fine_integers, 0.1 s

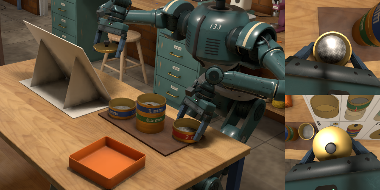R 463 -191 193, 40 10 -91, 26 -97 1, 102. L 443 246 36, 40 -10 -91, -24 -97 0, 110. Base. Camera 1450 1095 762, -62 -67 -42, -75 66 5
46331,-19084,19259,-30026,-4008,-6411,10164,44264,24600,3560,29997,-3713,6494,11000,0,0,0

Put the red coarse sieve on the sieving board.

46323,-19084,19287,-30025,-4009,-6415,9168,44169,24634,4960,29980,-3713,6503,11000,-14,3,-1
